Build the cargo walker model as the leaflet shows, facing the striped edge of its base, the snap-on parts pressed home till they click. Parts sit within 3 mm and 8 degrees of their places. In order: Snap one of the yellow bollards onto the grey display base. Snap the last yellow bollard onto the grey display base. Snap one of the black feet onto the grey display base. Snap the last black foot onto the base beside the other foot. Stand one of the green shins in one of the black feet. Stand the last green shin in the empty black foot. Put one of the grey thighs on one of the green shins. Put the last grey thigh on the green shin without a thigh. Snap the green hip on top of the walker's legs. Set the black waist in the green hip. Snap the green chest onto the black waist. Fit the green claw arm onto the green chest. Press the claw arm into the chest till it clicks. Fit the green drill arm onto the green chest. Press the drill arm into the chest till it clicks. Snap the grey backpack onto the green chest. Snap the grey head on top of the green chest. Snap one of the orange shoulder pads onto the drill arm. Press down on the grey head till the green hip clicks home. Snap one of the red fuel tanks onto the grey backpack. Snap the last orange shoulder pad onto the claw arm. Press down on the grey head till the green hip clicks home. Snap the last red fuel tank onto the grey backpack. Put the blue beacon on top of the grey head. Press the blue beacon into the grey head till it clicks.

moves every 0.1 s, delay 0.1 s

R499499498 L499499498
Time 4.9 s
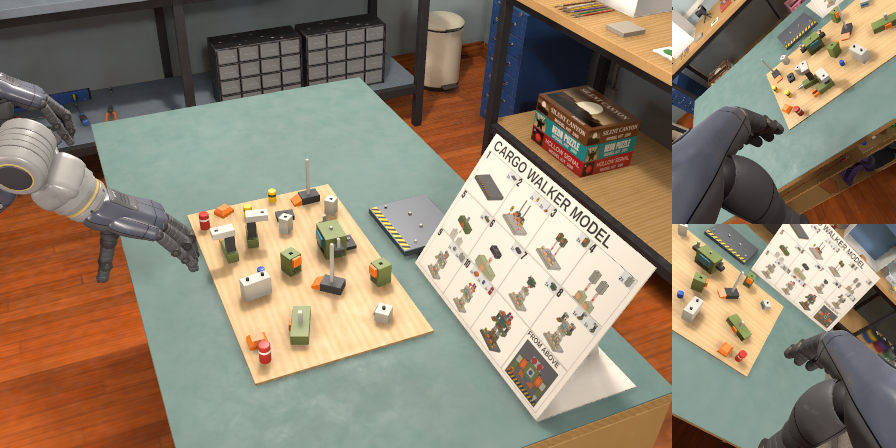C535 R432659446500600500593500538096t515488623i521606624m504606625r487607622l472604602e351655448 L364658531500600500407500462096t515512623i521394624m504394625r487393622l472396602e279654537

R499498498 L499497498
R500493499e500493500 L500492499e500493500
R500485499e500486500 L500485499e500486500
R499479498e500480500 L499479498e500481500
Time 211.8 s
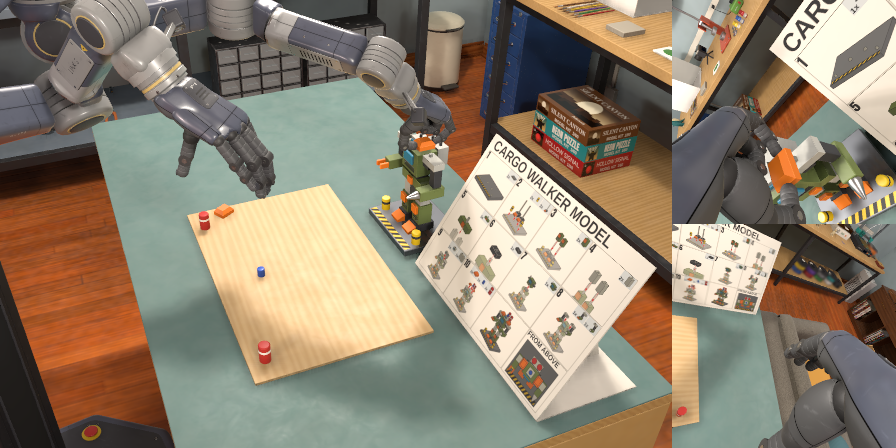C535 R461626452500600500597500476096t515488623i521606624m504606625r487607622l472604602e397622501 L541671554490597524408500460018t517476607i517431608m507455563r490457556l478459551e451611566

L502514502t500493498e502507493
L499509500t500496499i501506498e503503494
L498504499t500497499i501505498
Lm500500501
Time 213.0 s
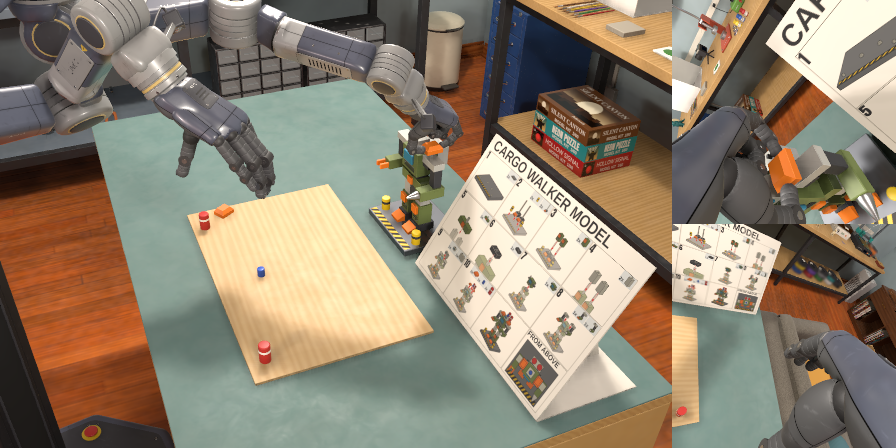C535 R461626452500600500597500476096t515488623i521606624m504606625r487607622l472604602e397622501 L543677555490597524408501460018t517476607i517431608m507455563r490457556l478459551e451613564

L497503499
L498502499
L499502499
L499502499
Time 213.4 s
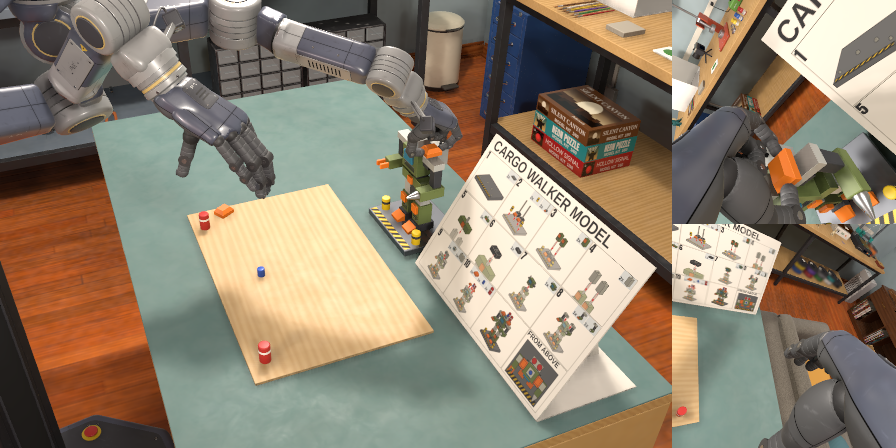C535 R461626452500600500597500476096t515488623i521606624m504606625r487607622l472604602e397622501 L542679555490597523408500460018t517476607i517431608m507455563r490457556l478459551e451614564

L498502499
hold
L498500499
hold
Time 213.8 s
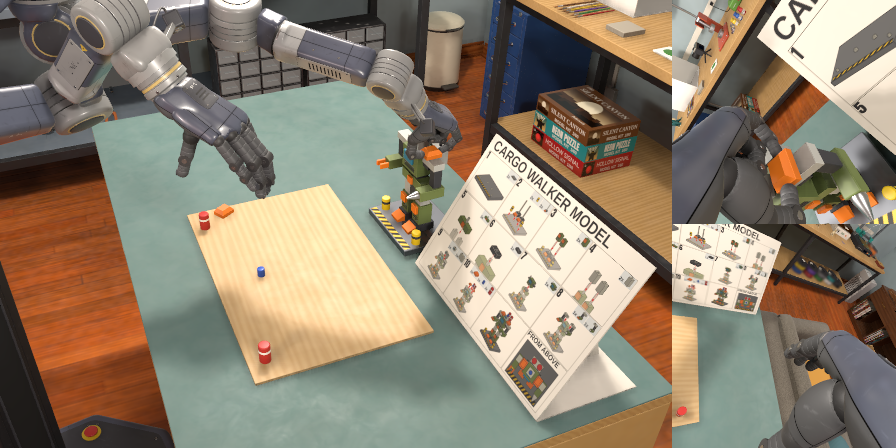C535 R461626452500600500597500476096t515488623i521606624m504606625r487607622l472604602e397622501 L542680555490597523408500460018t517476607i517431608m507455563r490457556l478459551e451614564

hold
Lt500495498i501506498r500500501
L498502500t500492497i501509496
L498505500t500491497i501510496
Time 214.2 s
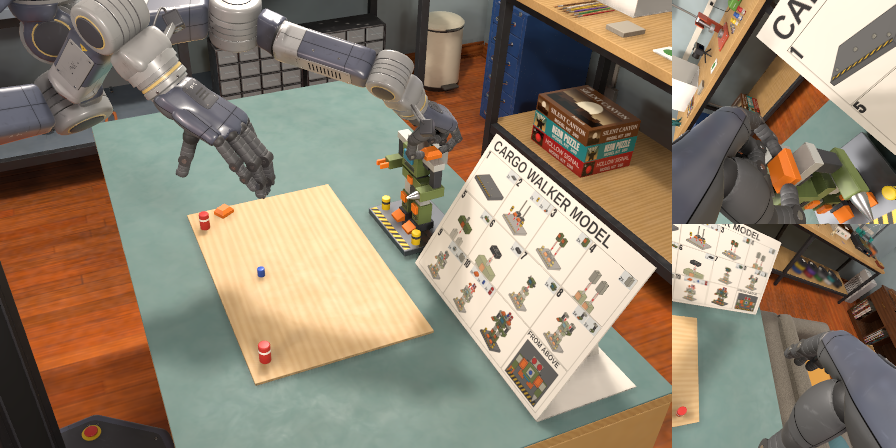C535 R461626452500600500597500476096t515488623i521606624m504606625r487607622l472604602e397622501 L542680555490597523408500460018t517476607i517431607m507455563r490457557l478459551e451615564

L497508501500499501500t501489497i502511496r500500499
L497509501t501487496i502513495
L497510501500500501500t501485495i503515494m500500499
L497511501t502483494i503517492
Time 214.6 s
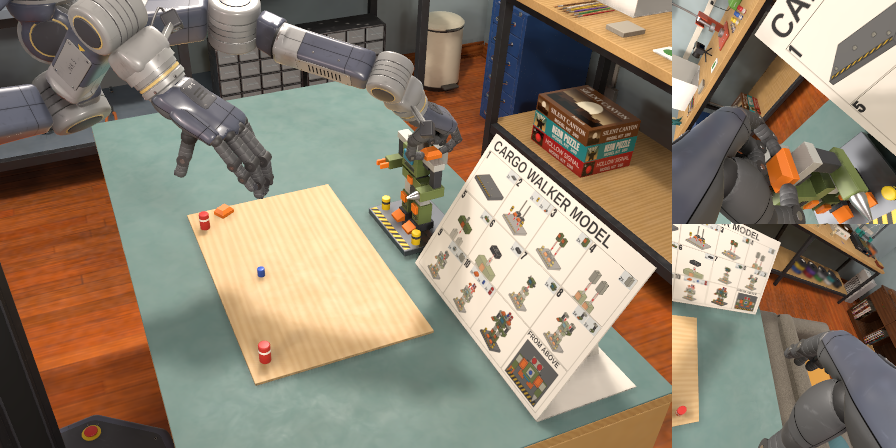C535 R461626452500600500597500476096t515488623i521606624m504606625r487607622l472604602e397622501 L542681555490597523408500460018t517476606i517431607m507455563r490457556l478459551e452615563

L497511501t502481493i504519491
L497511501t502479492i504521490
hold
hold
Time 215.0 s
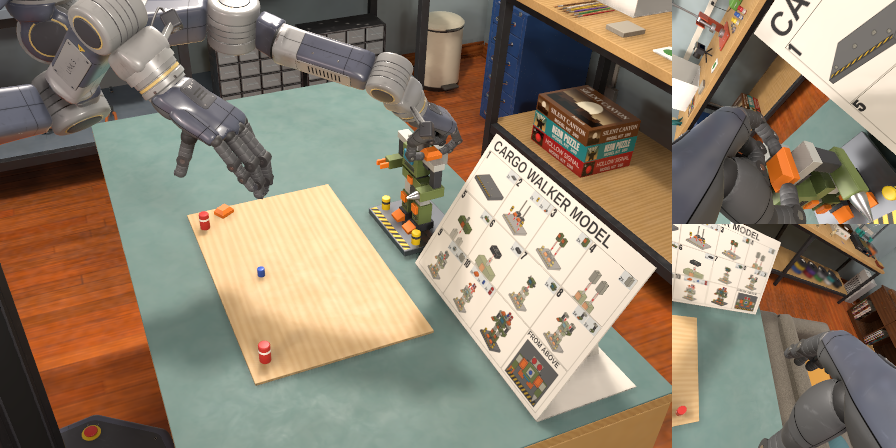C535 R460626452500600500597500476096t515488623i521606624m504606625r487607622l472604602e397622501 L542681555490597523409501460018t518476605i520431607m507455563r490457556l478459551e452616563

L498511500
hold
hold
hold
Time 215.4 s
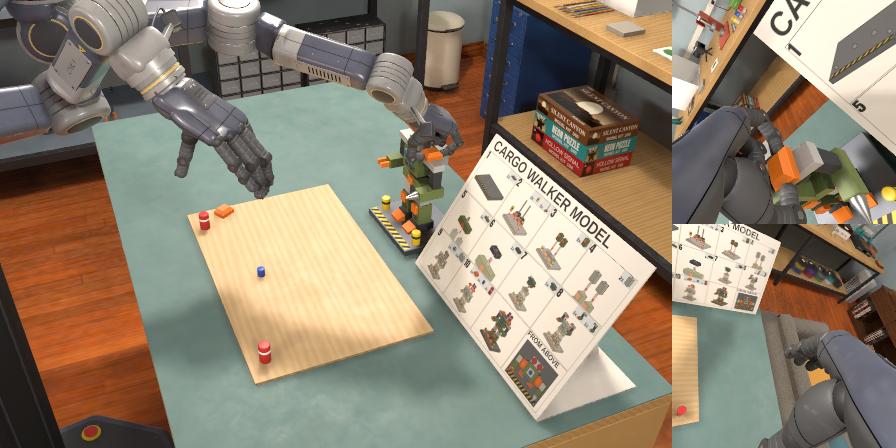C535 R461626452500600500597500476096t515488623i521606624m504606625r487607622l472604602e397622501 L542681555490597523409501459018t518476605i521431607m507455563r490457556l478459551e452616563

L496511503
hold
L497512503
hold
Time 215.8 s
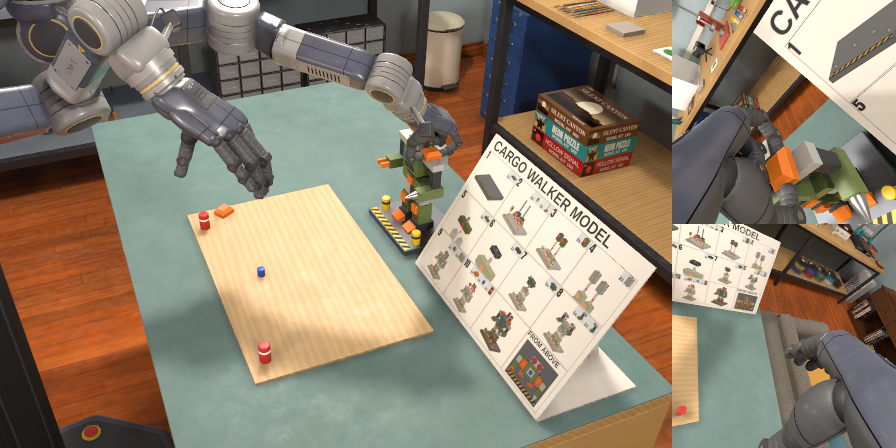C535 R461626452500600500597500476096t515488623i521606624m504606625r487607622l472604602e397622501 L542682555490597523409500460016t517475604i521433605m507455563r490457556l478459551e452616564

Li500518493
hold
hold
hold
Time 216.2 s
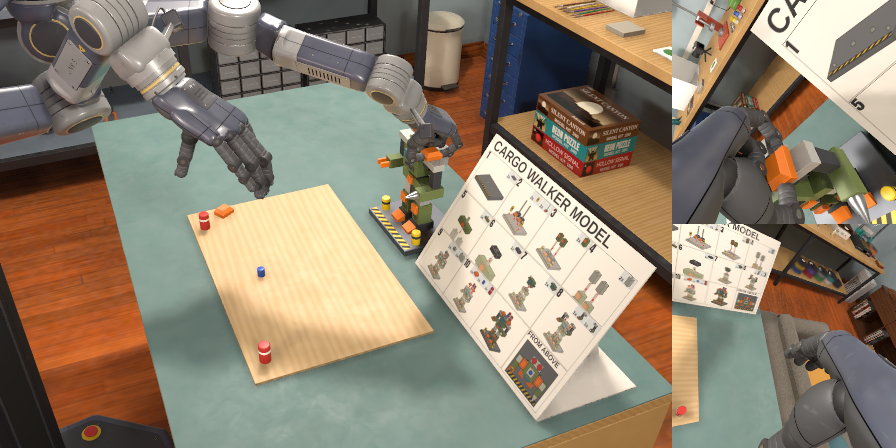C535 R461626452500600500597500476096t515488623i521606624m504606625r487607622l472604602e397622501 L542682555490597523408501460015t516474604i521432606m507455563r490457556l478459551e451616564

Lt503482495i500519492
L497506501500500501500t501491498i499510497
L498503501500500500500t500500499i500501500
L498502501t500502500i501499500
